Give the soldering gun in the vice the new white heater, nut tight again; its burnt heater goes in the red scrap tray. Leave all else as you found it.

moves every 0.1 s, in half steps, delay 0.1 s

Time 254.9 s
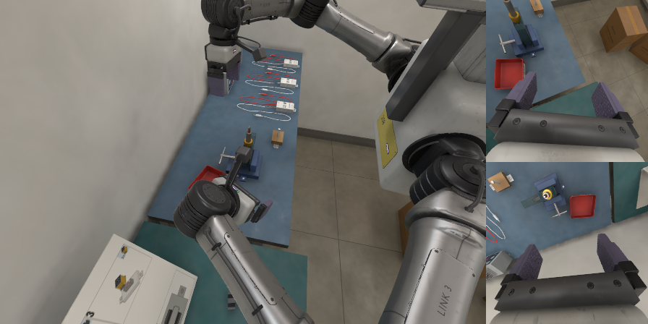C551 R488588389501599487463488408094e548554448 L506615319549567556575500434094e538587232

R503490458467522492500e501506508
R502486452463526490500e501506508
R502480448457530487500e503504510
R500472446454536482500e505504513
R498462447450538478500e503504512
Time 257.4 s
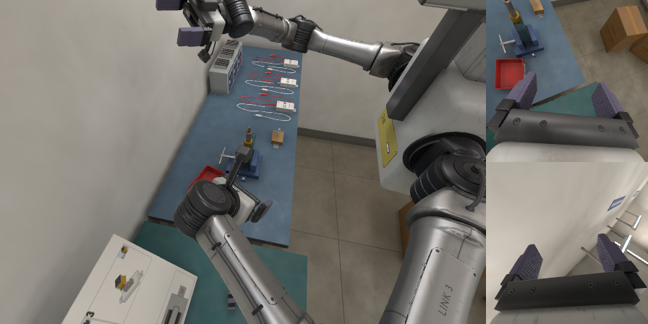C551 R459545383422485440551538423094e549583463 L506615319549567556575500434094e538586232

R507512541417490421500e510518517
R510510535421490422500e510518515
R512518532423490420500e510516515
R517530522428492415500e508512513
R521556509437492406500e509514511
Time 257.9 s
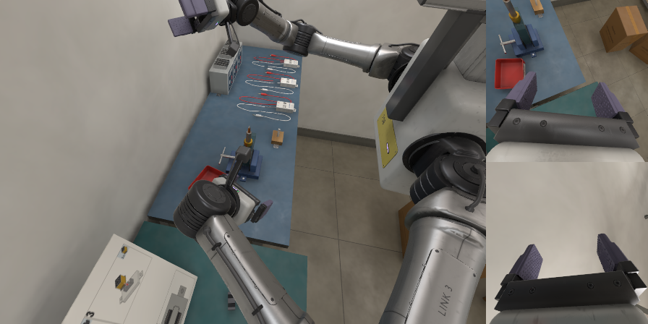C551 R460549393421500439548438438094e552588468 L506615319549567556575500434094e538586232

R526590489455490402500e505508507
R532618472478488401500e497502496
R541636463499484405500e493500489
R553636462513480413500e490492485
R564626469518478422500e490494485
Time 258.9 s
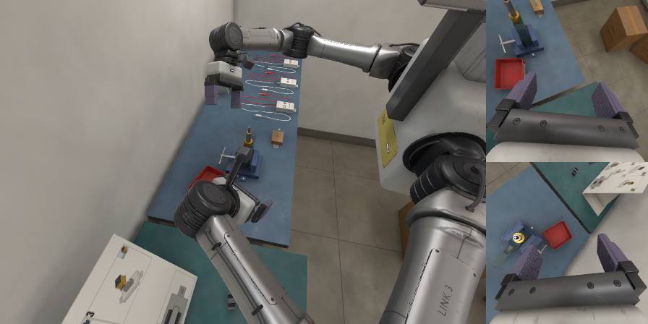C551 R487602385499574433435448444094e550588464 L506615319549567556575500434094e538586232

R559534509513482455500e493492489
R551526510513484459500e497496492
R545520511510486463500e493498489
R537510510508488469500e495494491
R529506510507490475500
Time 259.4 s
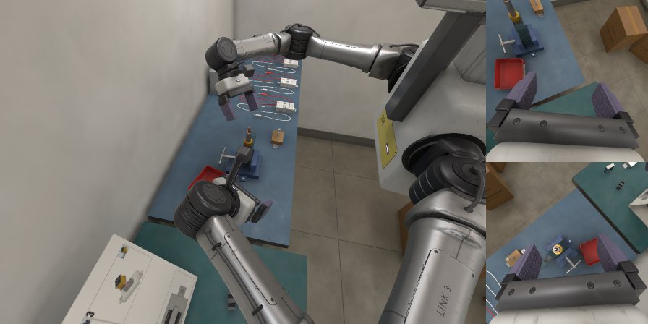C551 R503612388542572445431486429094e548587462 L506616319549567556575500434094e538587232

R523504509506492481500
R519504508504494484500
R513502506503496490500
R506502503501498494500e500494500
R502500502500498498500
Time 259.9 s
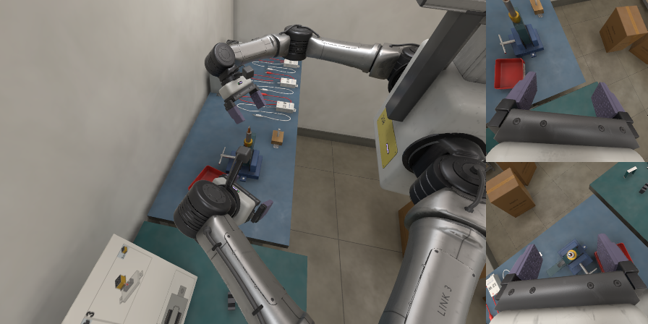C551 R508612390556567451435500424094e548587461 L506616319549567556575500434094e538587232

hold
hold
hold
R502514498500500500462
R504528498
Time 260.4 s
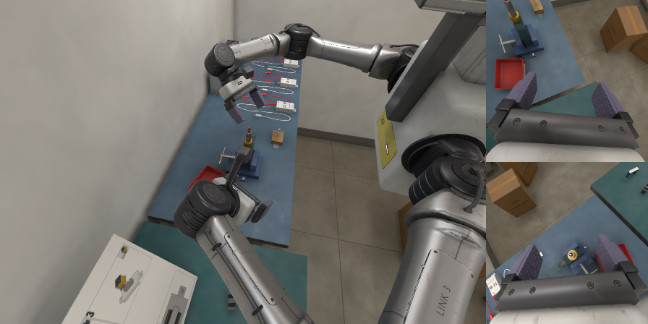C551 R508613390556567452435500424094e548586461 L506616319549567556575500434094e538587232

R506550499
R506566501
R504574500
R502572500
R500566498
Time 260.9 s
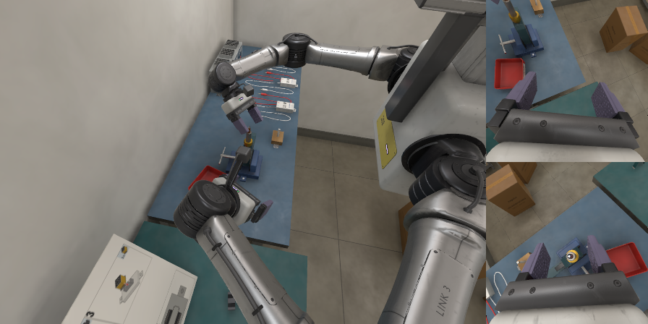C551 R510628390556567452435500424060e549594461 L506616319549567556575500434094e538587232

R500562500
R500550500e501520494
R500540500e502514496
R498526500e500508496
R500518500
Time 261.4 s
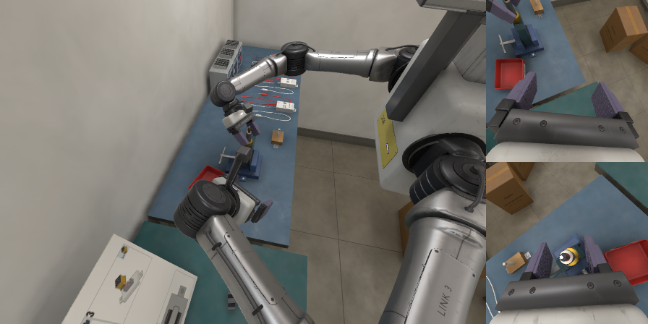C551 R510642390557567452435500424056e549601460 L506616319549567556575500434094e538587232

R500506500
hold
hold
R500500500
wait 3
R498502500
R498504500500500500460
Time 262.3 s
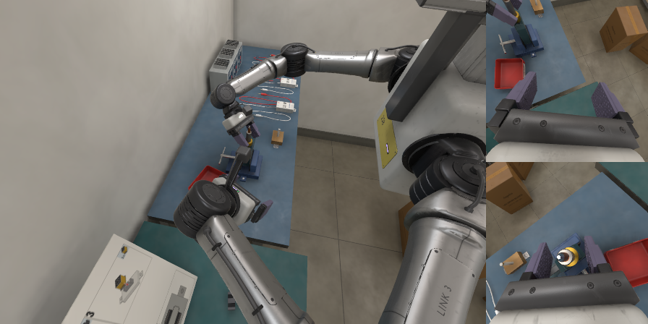C551 R510643390556567452435500424056e549603459 L506616319549567556575500434094e538587232

R500504498500500500460
R500502498500500500460
R500500500
R500500500500500500460
R500500500500500500462
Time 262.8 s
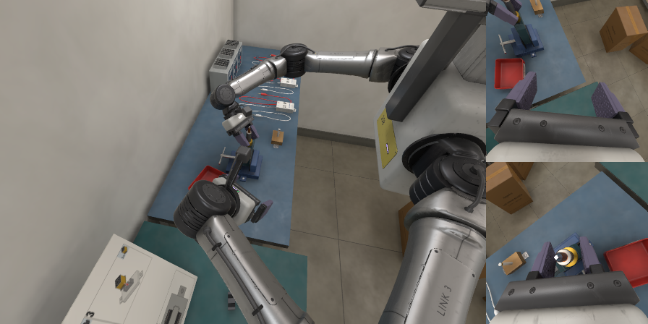C551 R509644389556567452435500424038e549603459 L506616319549567556575500434094e538587232

hold
hold
R500500500500496500500
R502500502500480500500
R503500504500456500500
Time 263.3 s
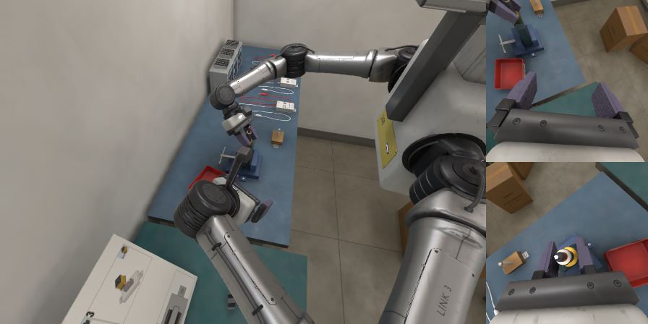C551 R509644389557567452435500424031e549603459 L506616319549567556575500434094e538587232

R505500507500428500500e465482425
R505500509500406500500e455450402
R503500510500398500500e458424394
R501500510500396500500e469414393
R499500510500396500500e481434409
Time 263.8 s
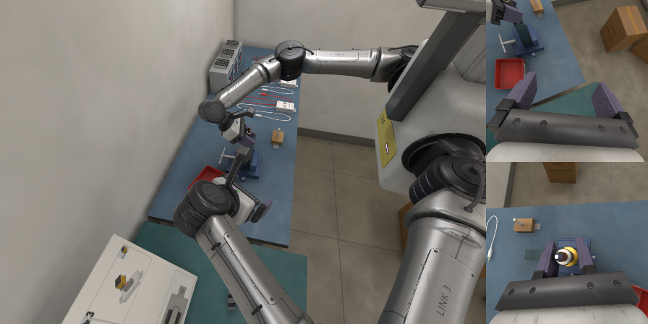C551 R510644392574567504506500400031e540594439 L505615319549567556575500434094e538587232

R497500510500398500500e490454432
R495500509500398500500e495464455
R493500507500396500500e499460472
R491500507500396500500e502456486
R489500505500398500500e504454498
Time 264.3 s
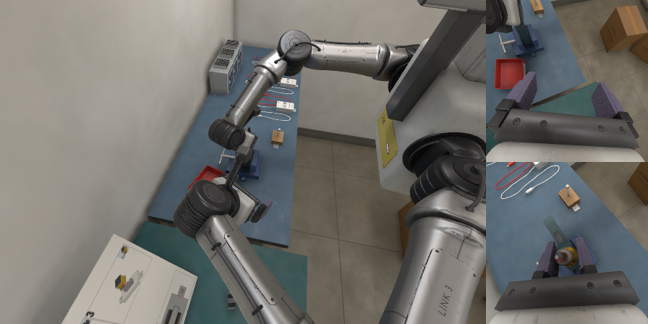C551 R508644394540567563585500447031e537580423 L506615319549567556575500434094e538586232

R490500503500398500500e505454507
R490500501500398500500e508448515
R490500499500398500500e509456527
R491500495500398500500e511460540
R491500493500398500500
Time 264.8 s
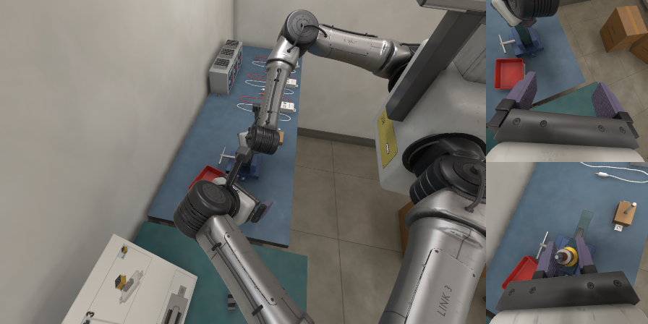C551 R505644395473567569593500537031e539568426 L506615319549567556575500434094e538587232

R493500493500398500500
R493500491500398500500
R495500489500398500500
R497500488498396498500e533498607
R499500488500396498500e542526634
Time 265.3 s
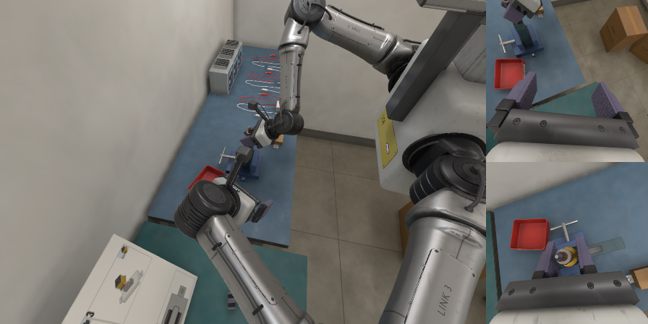C551 R504644393430566525534500594031e544558441 L506616319549567556575500434094e538587232

R503500488500398500500e550538633
R505500489500398500500e550518601
R507500489500398500500
R509500491500398500500
R509498491500398500500
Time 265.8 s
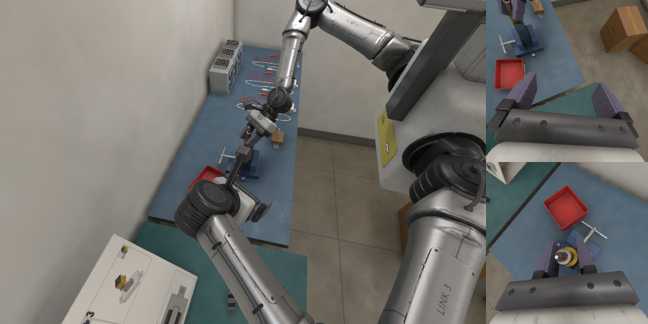C551 R504644390439567458443500582031e555562468 L506616319549567556575500434094e538587232

R511500493500396500500
R513500495500396500500
R513498495500398500500e476532479
R512498497500398500500e472560481
R512500501500398500500
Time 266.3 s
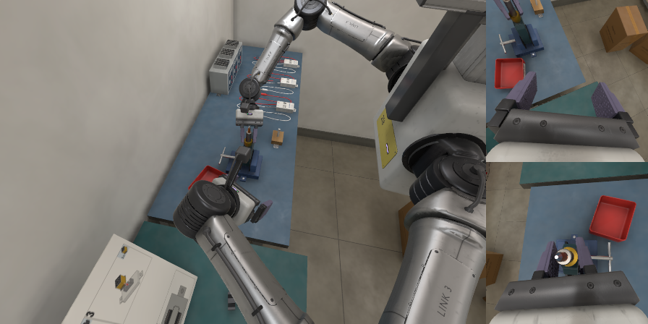C551 R507644388506567426400500492031e554562466 L506616319549567556575500434094e538587232

R512500503500398500500
R509500505498402500500e455538420
R507500505498420500500e464532429
R505500505498442500500e477532453
R504500502498468500500
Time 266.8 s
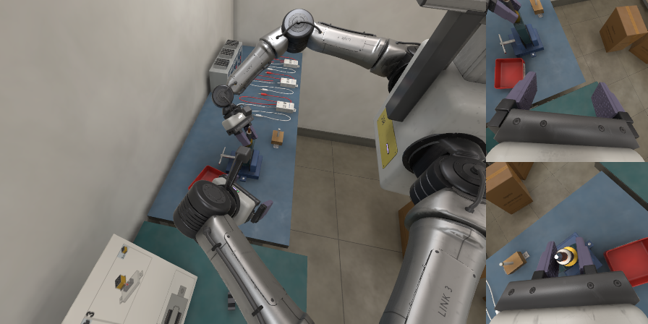C551 R509644390559567455439500421031e544575451 L506615319549567556575500434094e538587232

hold
R502500500500498500500
hold
R502500500498500500515
hold
R502500500500500500500
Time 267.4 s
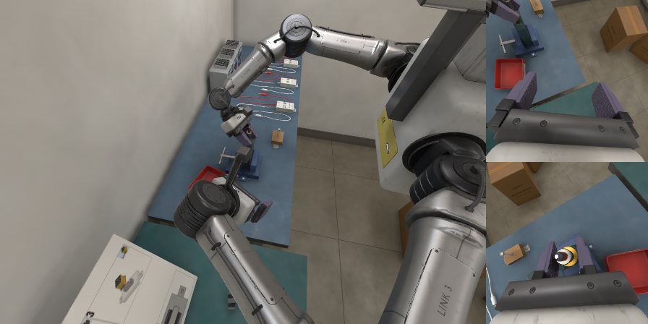C551 R509644390563567460446500416031e543577448 L506616319549567556575500434094e538587232

hold
hold
hold
R498500500500504500500
R498500498500522500500
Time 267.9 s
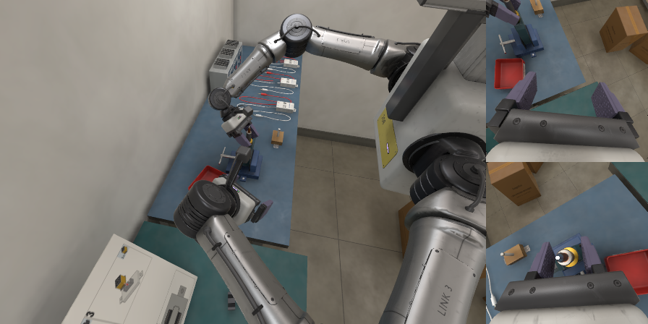C551 R510644390563567460446500416046e543577448 L506616319549567556575500434094e538587232

R497500496500548500500
R495500495500578500500
R491500495500600500500e550470591
R488498497500608500500
R488498499500608500500
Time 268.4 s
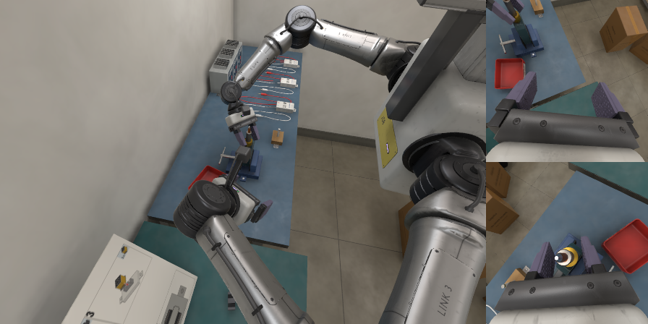C551 R508644389534567434411500455046e550574463 L506616319549567556575500434094e538587232

R488498499498608502500
R488498501498604502500
R488498503500602500500
R487498505500602500500e485426440
R487498507500604502500e475448426
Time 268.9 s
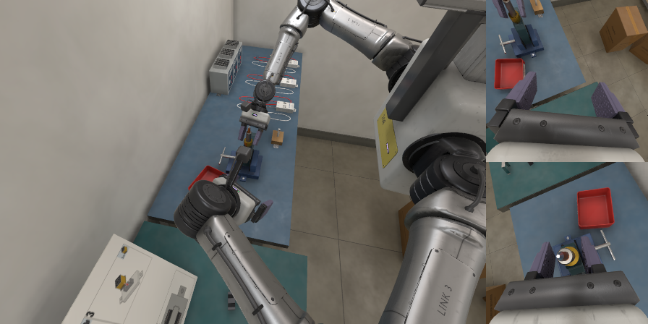C551 R506644389465567435412501548046e557559469 L506616319549567556575500434094e538587232

R491502511502606502500e469486438
R494500513502608500500e466522452
R496502514502608498500e460540445
R499502512502608500500e456534426
R499500508502610500500e456536410
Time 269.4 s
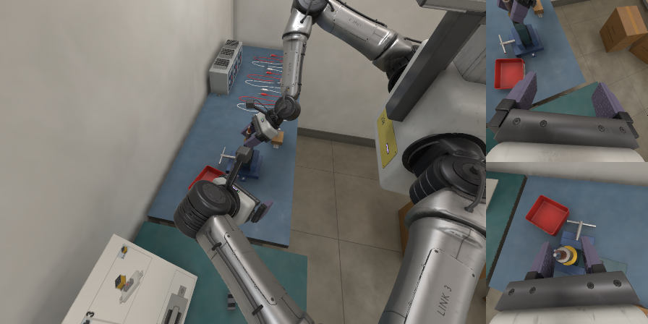C551 R504644392426567493491501600046e549557454 L506616319549567556575500434094e538587232

R501500506500612500500e462538413
R505500507500614500500
R507500507500614500500e476540429
R509500505500612500500e482540435
R510500501500612500500e486548452
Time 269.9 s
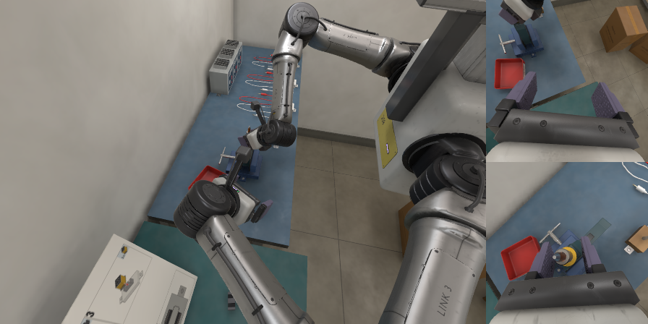C551 R505644395457567560581500559046e540567433 L506616319549567556575500434094e538587232

R512500501500612500500e489540456
R512500499500612500500e492532463
R513500495500612500500e494538479
R513502495500612498500e497540496
R511502495500610500500e499534512
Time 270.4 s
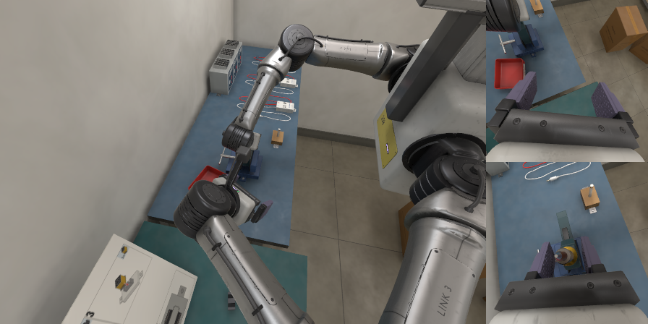C551 R508644394530567568591500459046e538577422 L506616319549567556575500434094e538587232

R507500493500610500500e502534532 Le500502500
R505500489500612500500e506532553
R505500489500612500500e509522574
R501500488500612500500e517510591 Le498496502
R499500490500612500500e527500608
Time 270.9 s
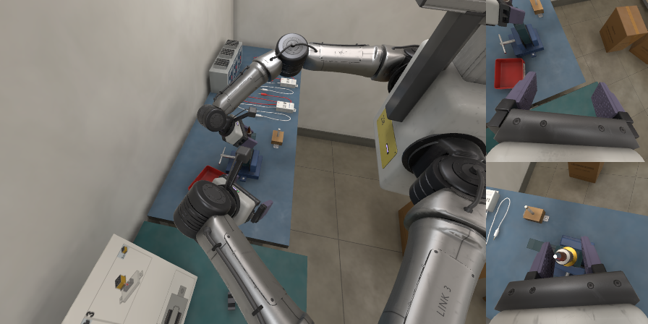C551 R510644392574567509512500401046e538585433 L506616319549567556575500434094e538587232

R497500490500612500500e541518626
R495500489500604500500e553536627
R495498493498584502500e548520600
R497498496498556502460
R497498496500526502460
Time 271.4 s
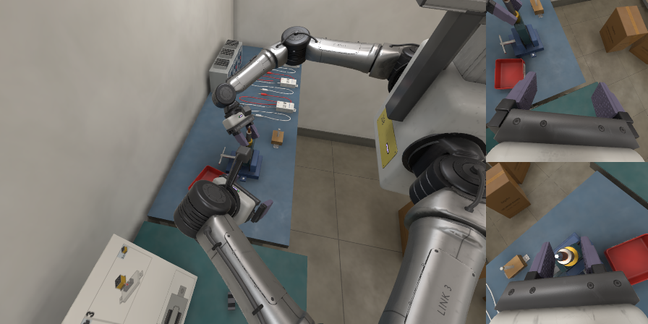C551 R509644389551567445426501432046e548590461 L506616319549567556575500434094e538587232

R498500498500508500460
R500500498500500500460
R502502500500500500465
hold
hold
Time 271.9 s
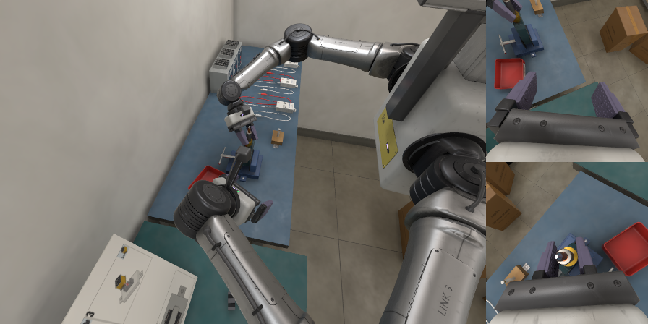C551 R509644389543567440419500442031e550589465 L506616319549567556575500434094e538586232

hold
R504502502500478500500
R505502505500452500500
R507502507500424502500
R507502509500406502500e456502400
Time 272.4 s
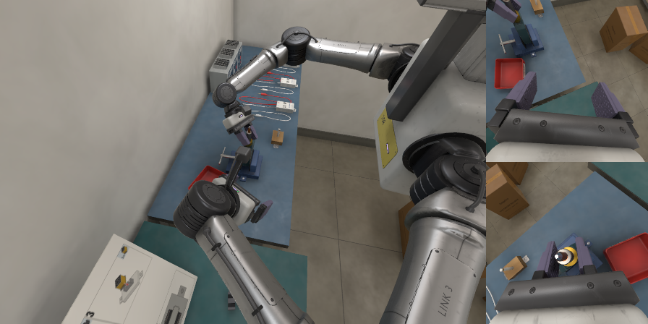C551 R509643389556567451434500425030e548590460 L506616319549567556575500434094e538586232

R505502511500396500500e459496388
R503502510500392500500e469490391
R501502510500392500500e478468399
R499502512500392500500e483454409
R497502512500392500500e490454428
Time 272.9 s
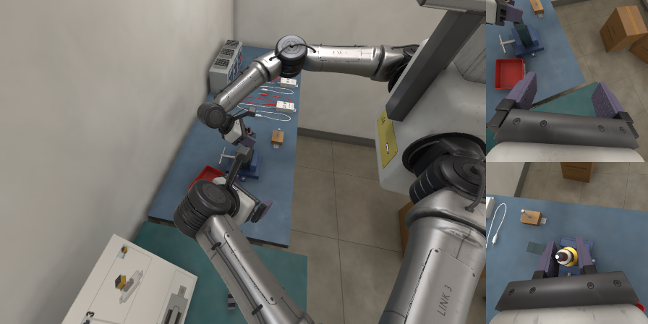C551 R510643392573567510514500401030e539588433 L506615319549567556575500434094e538586232

R495502509500394500500e498460453
R493502507500394500500e500462470
R491502507500392500500e502452482
R489502505500392500500e505446493
R490502503500392500500
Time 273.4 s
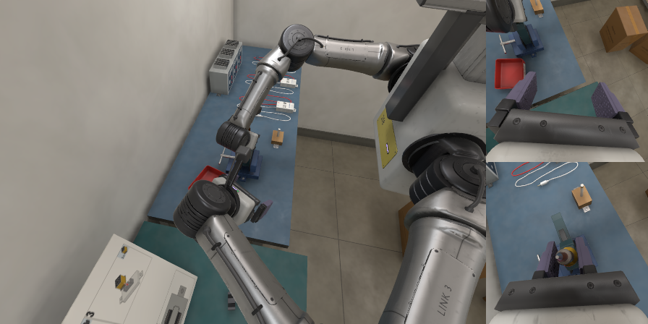C551 R508643395525567570594500466030e538576422 L506615319549567556575500434094e538587232

R490502501500394500500
R488502497500394500500e510460533
R491502495500394500500
R491502493500394500500
R493502491500392500500
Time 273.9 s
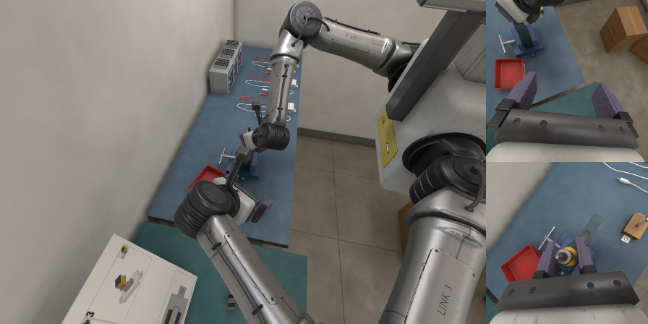C551 R505643394462567564586500550030e540563428 L506616319549567556575500434094e538587232

R493502489500392500500e525458561
R495502489500394500500e529454558
R499502488500394498500e534462571
R501502488500394498500e538480589
R504502486500394500500e539496593
